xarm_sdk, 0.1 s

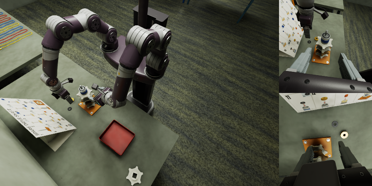R 497 -220 187, 1 0 -100, 6 -100 0, 67. L 393 -1 335, -2 -82 -58, -100 2 -1, 71. Base. Camera 585 408 1001, -45 -27 -85, -57 82 4
right.set_servo_cartesian([496.7, -220.2, 187.2, 179.8, -0.3, 3.3])
right.set_gripper_position(610)
left.set_servo_cartesian([393.4, -1.1, 335.1, -179.4, -54.8, -91.8])
left.set_gripper_position(642)
base.move(0.0, 0.0, 0.0)

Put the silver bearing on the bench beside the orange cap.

right.set_servo_cartesian([483.6, -199.7, 239.2, 180.1, 0.2, 3.3])
left.set_servo_cartesian([393.6, -1.2, 335.0, -179.4, -54.8, -91.8])
